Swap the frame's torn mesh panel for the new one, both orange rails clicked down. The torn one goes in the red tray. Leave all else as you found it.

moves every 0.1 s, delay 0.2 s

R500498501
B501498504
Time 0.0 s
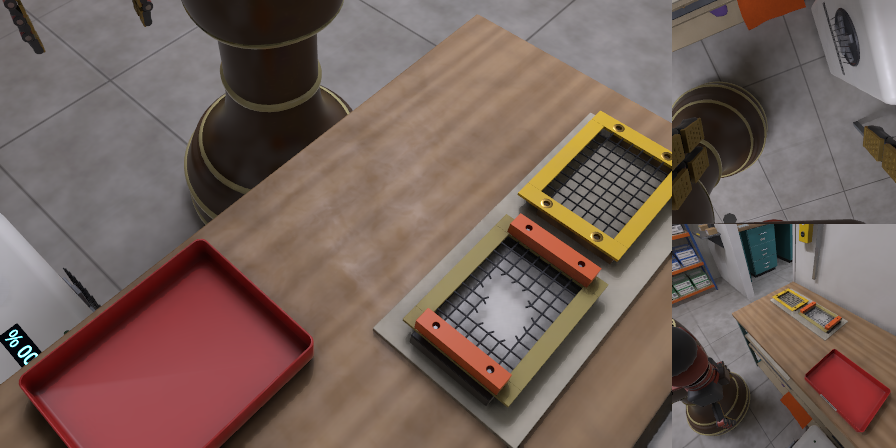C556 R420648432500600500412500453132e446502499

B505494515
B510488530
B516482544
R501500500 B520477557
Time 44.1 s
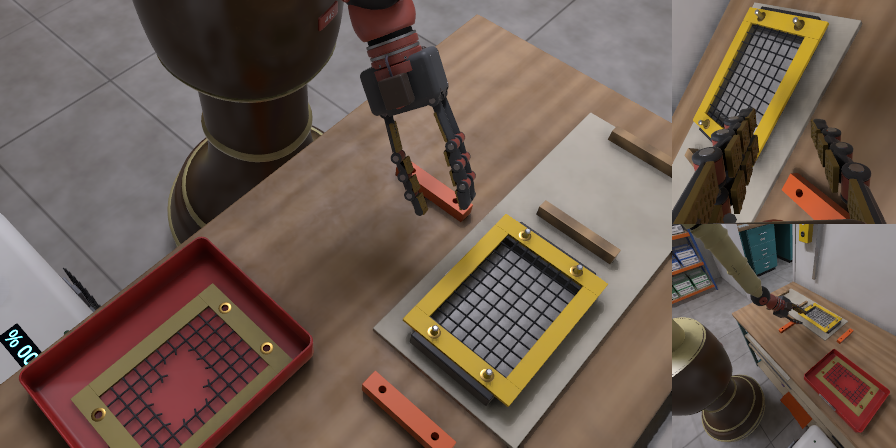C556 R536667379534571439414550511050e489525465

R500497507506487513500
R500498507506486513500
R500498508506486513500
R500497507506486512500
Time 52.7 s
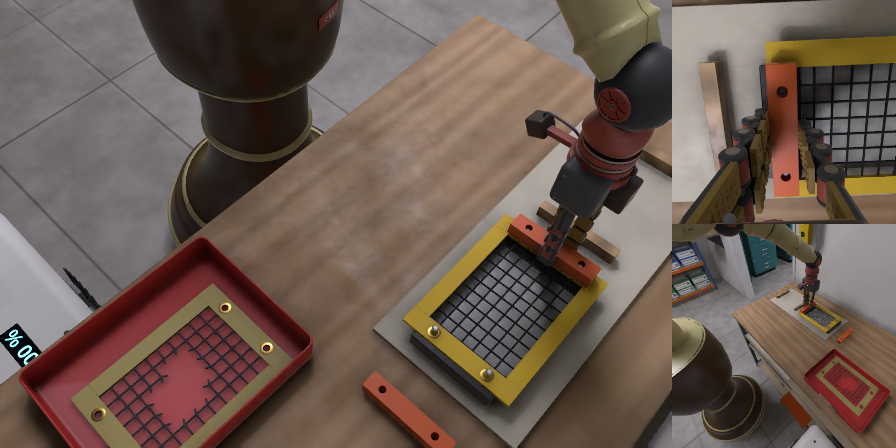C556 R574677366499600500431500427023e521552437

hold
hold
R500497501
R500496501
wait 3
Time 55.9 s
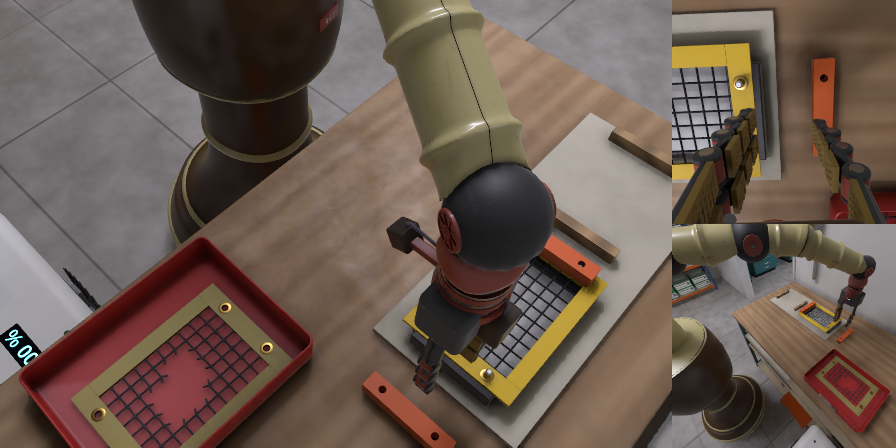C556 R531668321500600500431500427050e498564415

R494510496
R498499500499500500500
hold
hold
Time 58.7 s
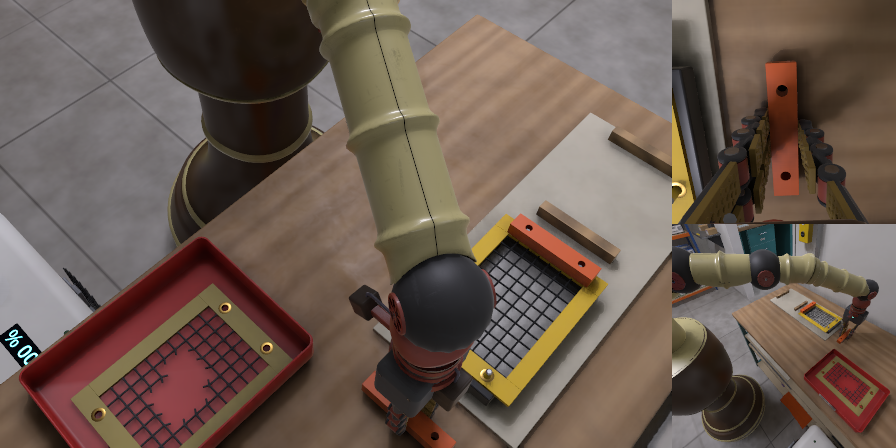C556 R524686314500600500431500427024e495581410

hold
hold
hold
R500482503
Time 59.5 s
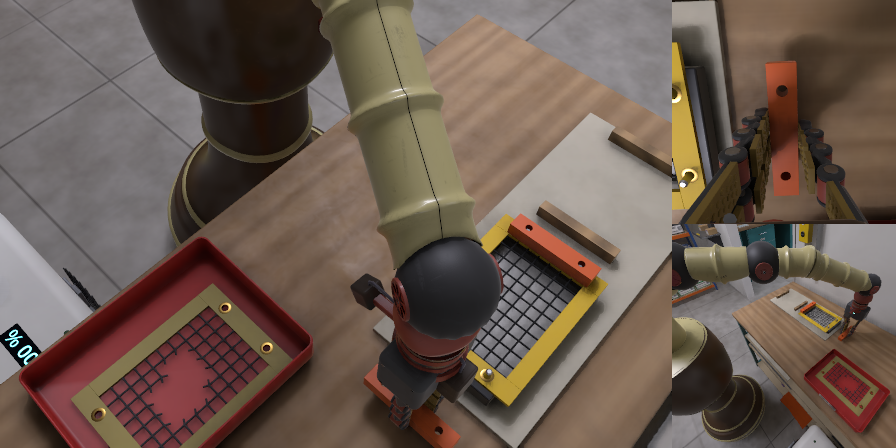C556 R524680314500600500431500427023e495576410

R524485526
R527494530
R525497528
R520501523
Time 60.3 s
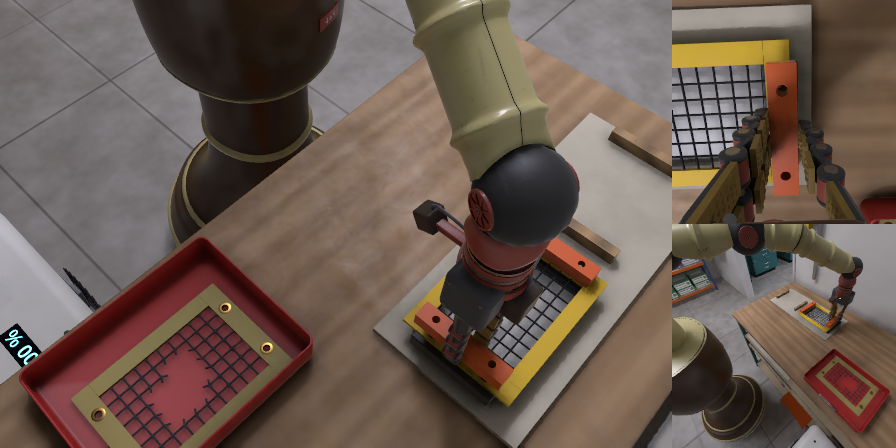C556 R539671330500600500431500427023e503559419

hold
hold
R500498501
R500500501
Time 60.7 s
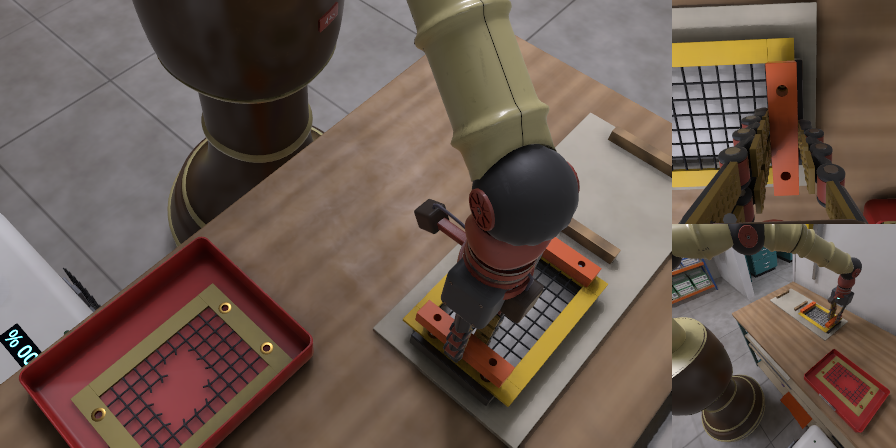C556 R540672331500600500431500427023e503559420

R500502501
R500503502
R499503502
R499503503
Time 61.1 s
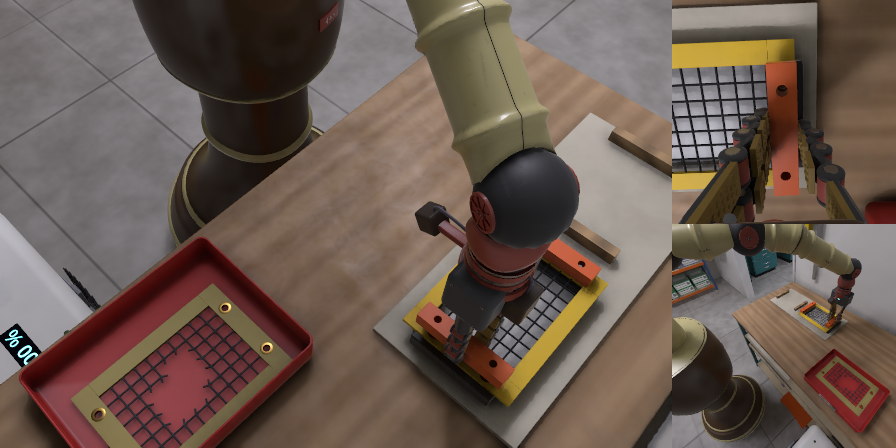C556 R540673331500600500431500427023e503560420

R499504502
R500504502
R500503501
R500503501
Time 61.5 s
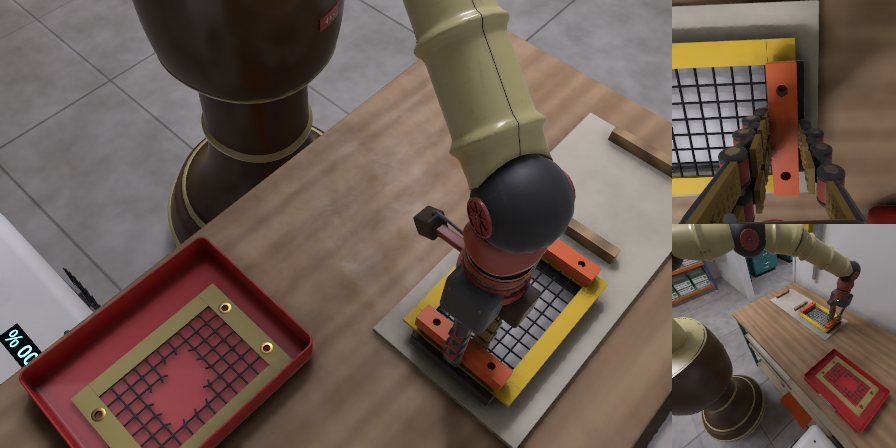C556 R540676331500600500431500427023e503561419

R500503502
R499504502
R499507502
R499509502
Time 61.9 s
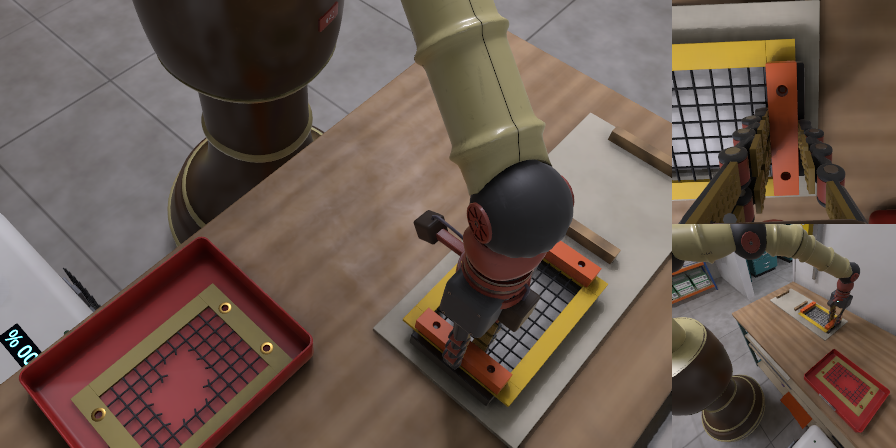C556 R540677331500600500431500427023e504562419

R499511502
R499513502
R500498501
hold
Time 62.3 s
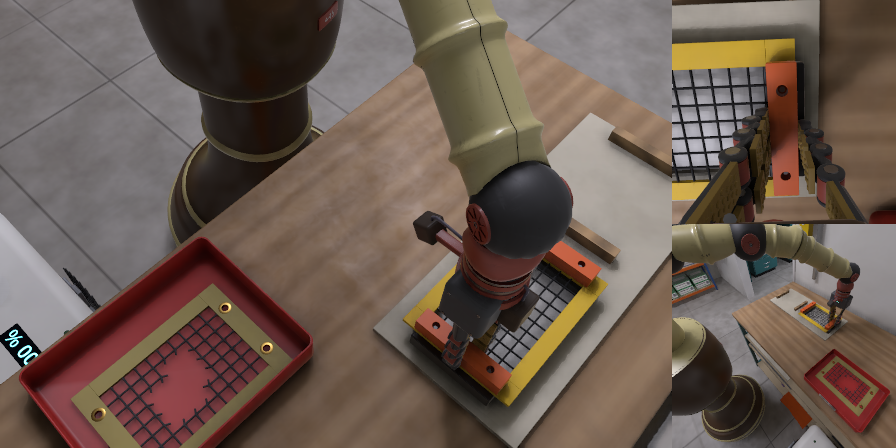C556 R540677331500600500431500427023e504563418

hold
hold
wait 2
R500497502
R500496502
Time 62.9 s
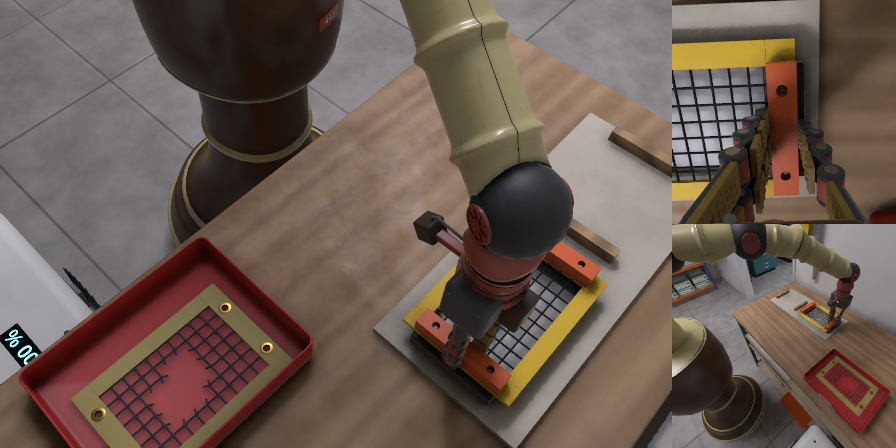C556 R540677331500600500431500427023e504563419

hold
hold
hold
R500496502500500500512
hold
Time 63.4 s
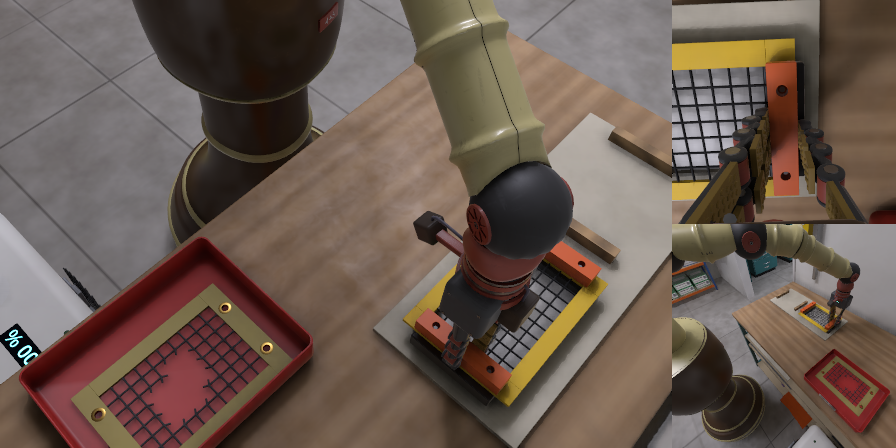C556 R540677331500600500431500427023e504562419

hold
hold
hold
hold
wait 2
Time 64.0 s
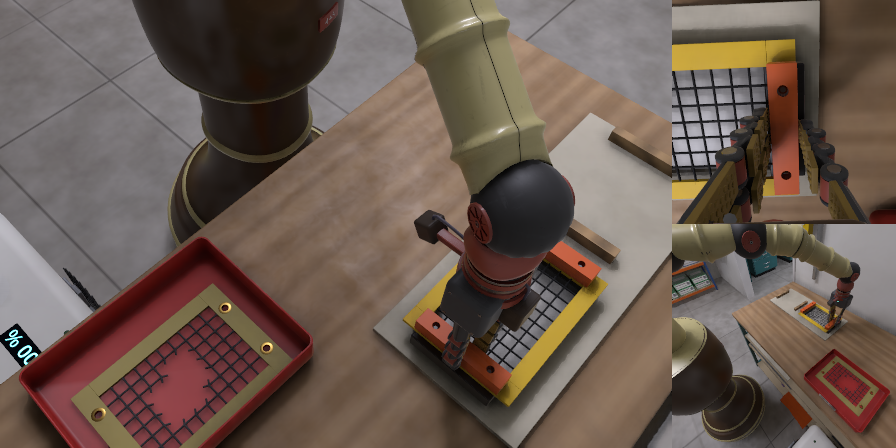C556 R540676331500600500431500427030e504561419

R499491501500500500505
R499479502
R497465506499500499540
R494457514499500500540
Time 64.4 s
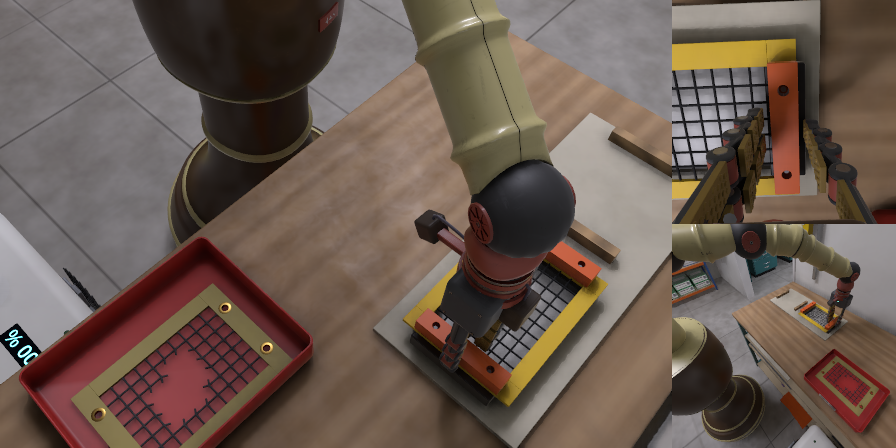C556 R540676331500600501431500427038e504561419

R490456524500500500540
R487461533501500500540
R484468540
R483470542
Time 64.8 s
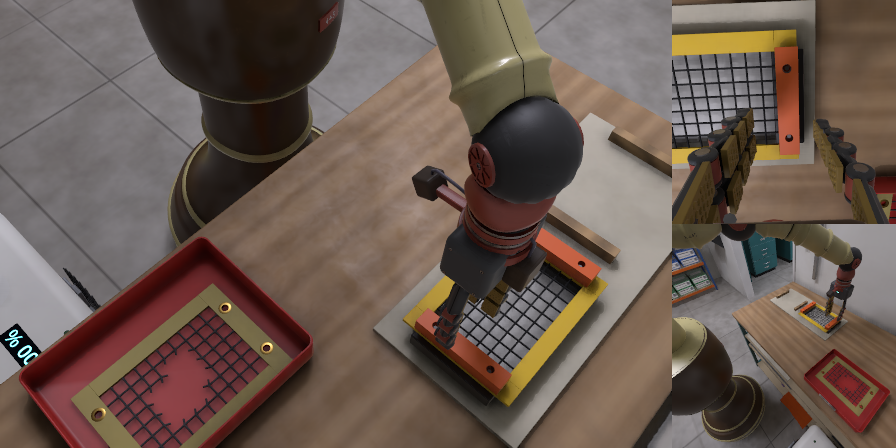C556 R538661335500600499431500427059e501547425

R486477535
R492487519
hold
R500501500
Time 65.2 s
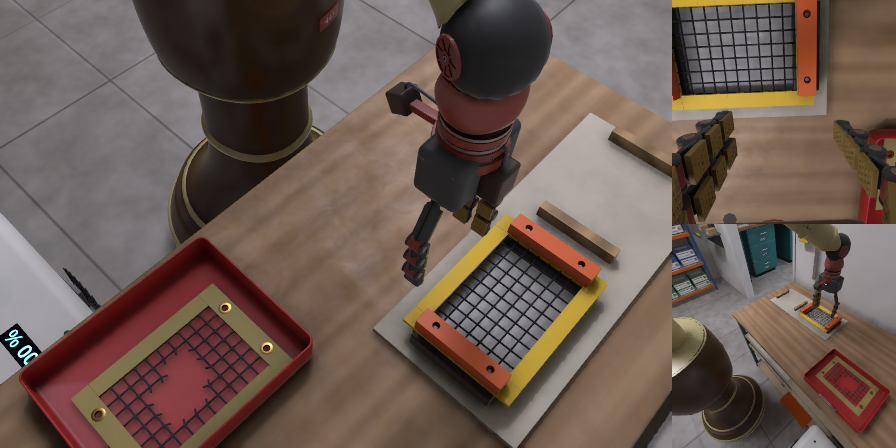C556 R532650349501600499431500427089e496529437

hold
hold
R499496503
R499495503
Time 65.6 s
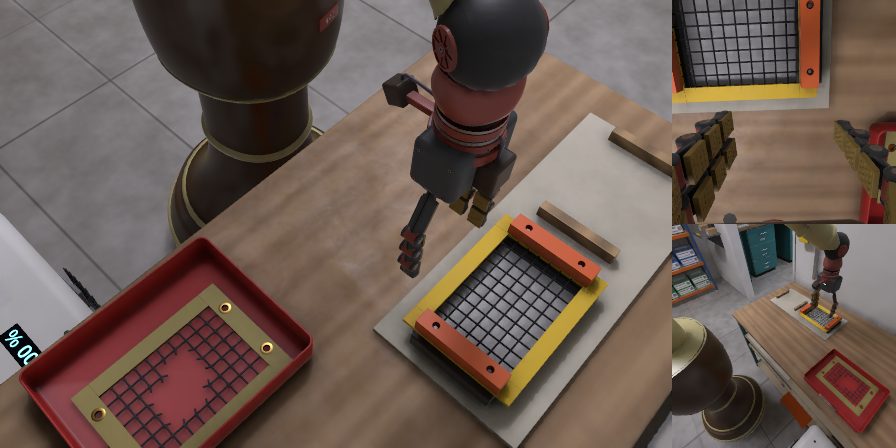C556 R531649351500600500431500427090e496529437

R499496502
hold
hold
hold
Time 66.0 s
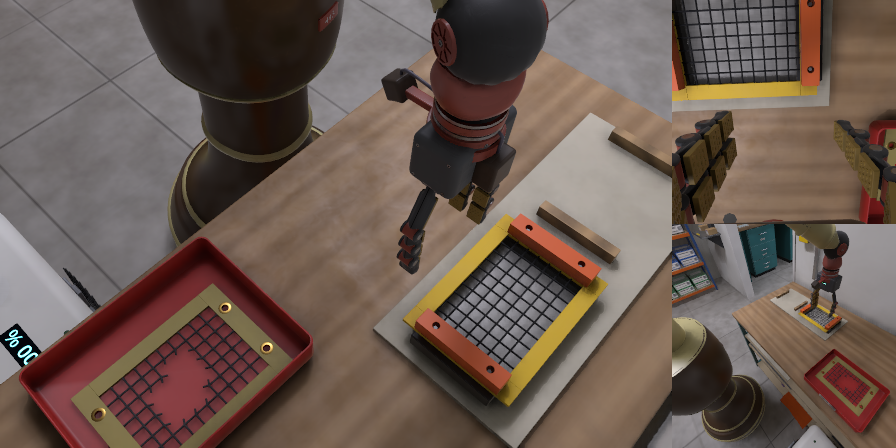C556 R531648352500600500431500427090e496528437

hold
hold
hold
hold
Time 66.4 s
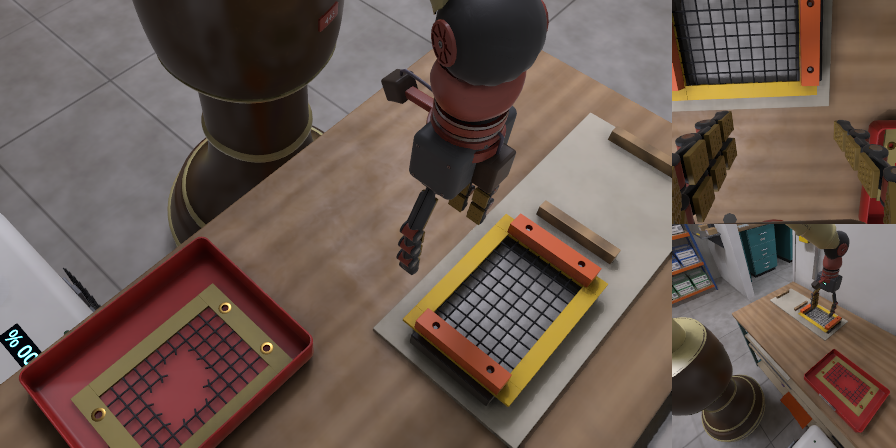C556 R531648352500600500431500427090e495529437

hold
hold
hold
hold
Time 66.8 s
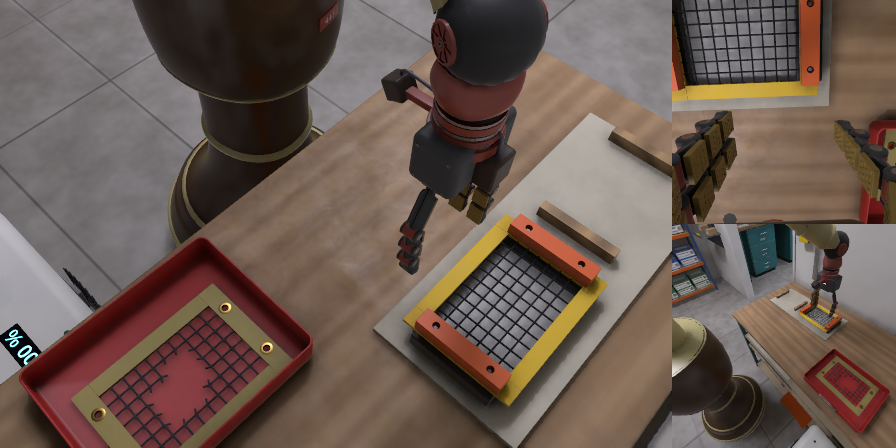C556 R531648352500600500431500427090e495528437

done
